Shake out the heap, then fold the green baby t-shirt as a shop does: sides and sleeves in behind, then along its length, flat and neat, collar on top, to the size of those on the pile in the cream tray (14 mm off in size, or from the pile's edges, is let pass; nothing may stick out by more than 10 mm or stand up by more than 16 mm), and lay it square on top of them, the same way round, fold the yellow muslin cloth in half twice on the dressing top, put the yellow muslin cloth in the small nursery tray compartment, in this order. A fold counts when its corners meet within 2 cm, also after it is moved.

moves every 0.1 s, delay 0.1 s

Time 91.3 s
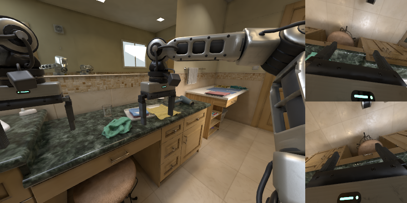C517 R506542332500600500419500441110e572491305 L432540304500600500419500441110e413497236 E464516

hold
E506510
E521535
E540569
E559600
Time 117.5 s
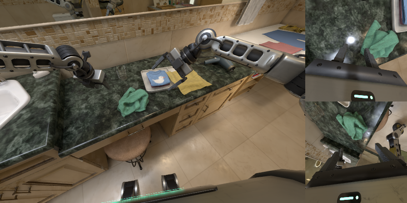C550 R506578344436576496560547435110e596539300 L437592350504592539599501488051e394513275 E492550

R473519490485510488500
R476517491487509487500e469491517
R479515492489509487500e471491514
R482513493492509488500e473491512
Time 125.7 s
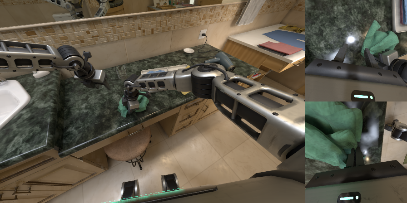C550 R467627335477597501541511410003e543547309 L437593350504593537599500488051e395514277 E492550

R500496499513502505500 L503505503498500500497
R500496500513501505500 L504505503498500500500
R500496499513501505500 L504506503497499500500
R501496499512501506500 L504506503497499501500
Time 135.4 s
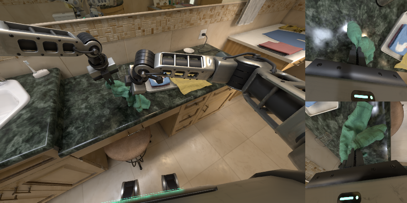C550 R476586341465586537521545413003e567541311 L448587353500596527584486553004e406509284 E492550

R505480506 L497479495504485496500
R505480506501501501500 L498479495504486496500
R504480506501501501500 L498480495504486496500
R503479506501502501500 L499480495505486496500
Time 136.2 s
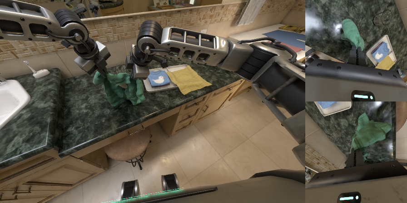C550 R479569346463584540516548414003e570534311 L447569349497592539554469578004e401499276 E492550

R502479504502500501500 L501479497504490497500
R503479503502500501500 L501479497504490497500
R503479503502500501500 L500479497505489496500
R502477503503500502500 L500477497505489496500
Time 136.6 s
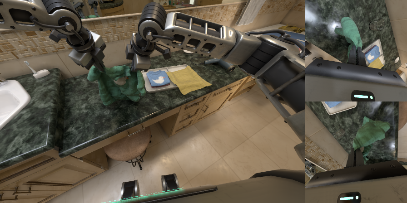C550 R480560347462582542515551415003e571530311 L447561347495590544540462583004e401494272 E492550

R502477503503500501500 L500476498505490496500
R502477503503500501500 L501477498505490496500
R502477504503500501500 L500477497505490496500
R502477504503500502500 L500478497505491497500
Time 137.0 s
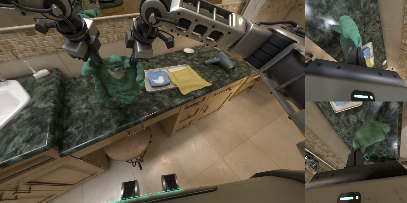C550 R481551348460580546515554417003e571526311 L447551346493587550524453585004e400490269 E492550

R502478503503500502500e502487499 L501478497505491497500e502489491
R502479503503500501500 L501478498505491496500e503489492
R501479503503500501500 L501479498505492496500
R501480502503500501500 L500481498504492496500
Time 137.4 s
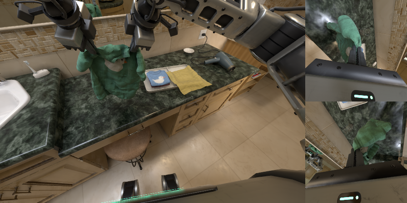C550 R482541350459577549514558420003e572521311 L447541345491583555510446584004e400485265 E492550

R501482502503500501500 L500483498504493497500
R502484502 L500484498504494497500
R501485502502501501500 L500485498504494497500
R500487502 L500487499503495497500
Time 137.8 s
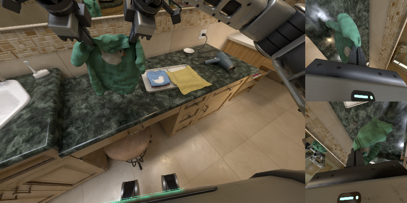C550 R483533351458575551513561422003e572518310 L447534344489580559499441581004e400483263 E492550

R501489502502500501500 L501489499503496498500
hold
hold
R499500500
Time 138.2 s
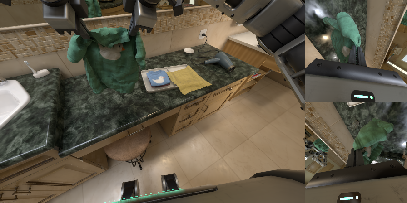C550 R483530351457573553512563423003e572517310 L447530344488578561494438578004e400482262 E492550

L499500500
hold
hold
hold
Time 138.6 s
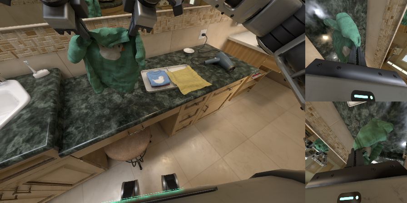C550 R483530351457573553512563423003e572517310 L447530344488579561494438579004e400482262 E492550

hold
hold
hold
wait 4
R502499500 L498499500
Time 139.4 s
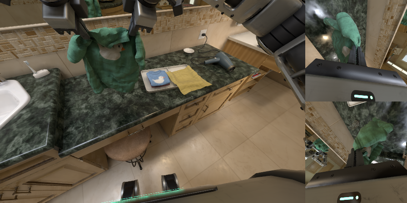C550 R483530351457573553512563423003e572517310 L447530344488579561494438579004e400482262 E492550

R504499501 L497499500
R505498501 L496498499
R505499501 L495498499
R504499501 L495498499
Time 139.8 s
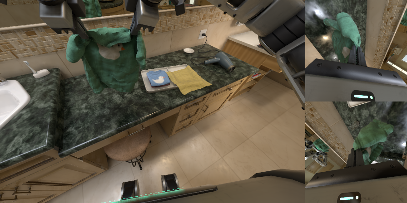C550 R485529351457573553512563423003e573517310 L446529344488579561495438579004e399483261 E492550

R504498501 L496499499
R505498501 L496499499
R505496501 L495496499501499500500
R503487503505501501500 L496487502505499501500
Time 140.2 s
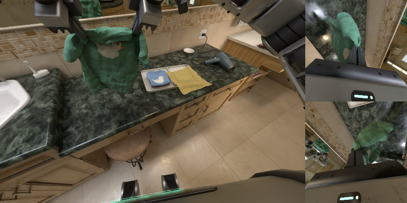C550 R486528352457573553512563423003e575517310 L444529343488578561494438578004e398483260 E492550

R501477506509502502500 L497476504509500502500e500493491
R500471506511503502500 L498471505511500502500e501491490
R499479504509502502500 L498480504509499502500
R501529497493499498500 L499529497492499499500
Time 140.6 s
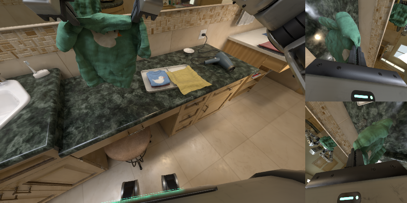C550 R486519353456564563509572432003e575514309 L443519345487569571496428569004e398481257 E492550

R504574491477497494500 L502574490476500496500
R504564493480497495500 L502564492479500496500
R502522497493499498500 L500522496493499498500e501504505
R501479501506501501500 L498479500506499501500e501492492
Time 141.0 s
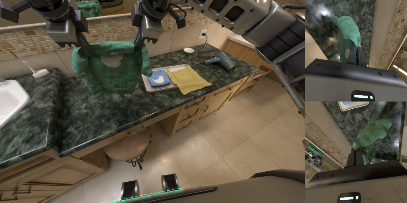C550 R487540350458579545515555418003e575522310 L444540342490584553493446584004e398486263 E492550

R499455506514503503500 L498456505514500503500e500487486
R499445509517504504500 L497446509517500504500e500486484
R499455508515503503500 L497455507515500503500e501489487
R501512499497500499500 L499512498496499499500e500503503
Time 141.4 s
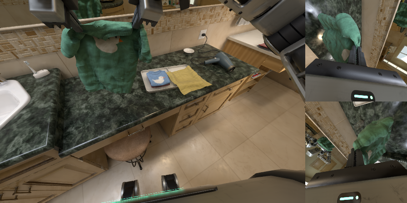C550 R486521354456566561509571430003e575515309 L443521345487571570496430571004e398481257 E492550

R503567490479497495500 L501568490478499496500e500517520
R504563493480497495500 L501564493480500497500e500516519
hold
R501493498502501500500 L500493497501500500500
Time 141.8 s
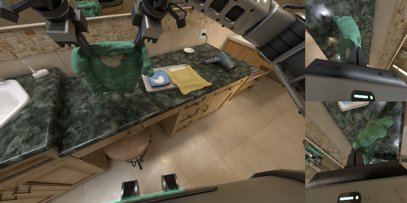C550 R487540350457579544515554417003e575522310 L444540342490584553493446584004e398486263 E492550

R500481501506502501500 L499481500505499501500
R500477504506502501500 L498477503507499502500
R501478504506501501500 L498478503507500502500
R501486502 L499486501
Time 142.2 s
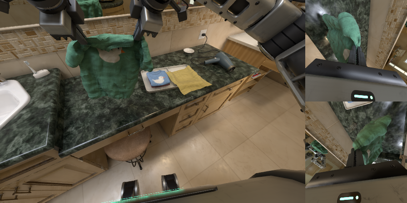C550 R486531351457574551512561422003e575519310 L444531343489579560494439579004e398484260 E492550

R501495501502501500500 L499495501
L499500501500499500500
L499500500
hold
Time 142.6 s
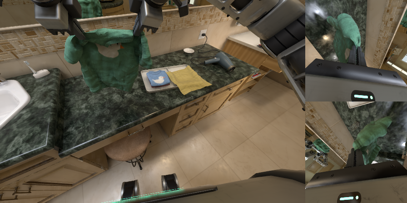C550 R486530352457573553512563423003e575519310 L444530343489579561494438578004e398483260 E492550

hold
hold
hold
hold
